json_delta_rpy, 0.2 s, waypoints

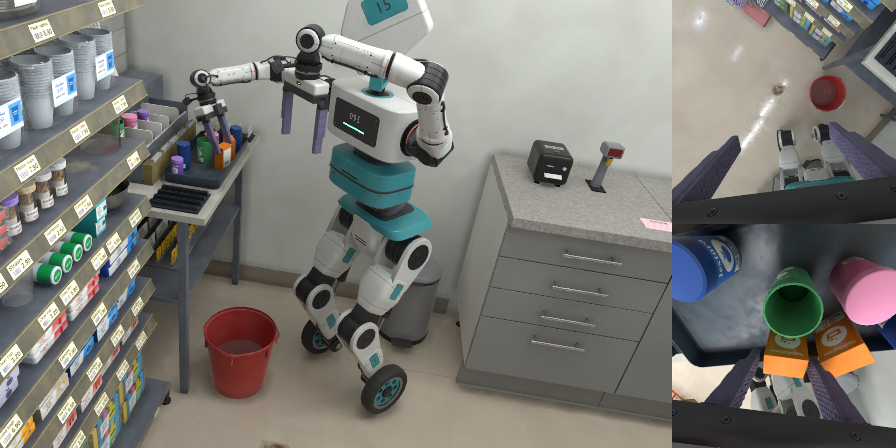R 295 -526 84, -19 37 -91, -90 -45 0, 69. L 428 108 381, 0 0 -100, 0 -100 0, 128. Base. Camera 1307 1252 952, -59 -64 -49, -78 62 12

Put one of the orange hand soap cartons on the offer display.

{"right": {"position": {"x": -0.5, "y": -2.8, "z": -4.0}, "rotation": {"roll": 0.1, "pitch": -0.1, "yaw": 0.0}, "grip": 0.39}, "left": {"position": {"x": 0.3, "y": -1.1, "z": 0.1}, "rotation": {"roll": 0.1, "pitch": 0.0, "yaw": 0.0}}, "base": {"forward": 0.0, "left": -0.1, "turn_left": 0.0}}
